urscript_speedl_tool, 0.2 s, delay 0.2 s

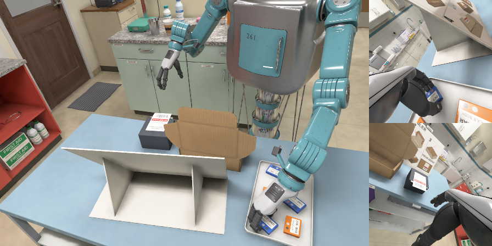R -113 532 978, 0 100 0, -69 0 -72, 96, tips 15 -12 123, 21 106 124, 4 106 125. L 151 657 370, 0 100 0, 84 0 55, 39, tips 15 -21 124, 21 -75 125, 4 -75 125. Base. Camera 676, -7 62 78, 99 11 0

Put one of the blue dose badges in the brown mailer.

speedl(in_tool([0.000, 0.000, 0.000, 0.00, 0.00, 0.00]), a=5) # right
rq_move(0) # right
set_thumb([0.000, 0.000, 0.000]) # right
set_index([0.000, 0.000, 0.000]) # right
set_middle([0.000, 0.000, 0.000]) # right
speedl(in_tool([0.003, 0.005, -0.133, 0.00, 0.00, -0.13]), a=5) # left
rq_move(200) # left
set_thumb([-0.002, -0.007, 0.003]) # left
set_index([0.000, 0.007, 0.001]) # left
set_middle([0.000, 0.008, 0.001]) # left
set_base([0.000, 0.000, 0.00])
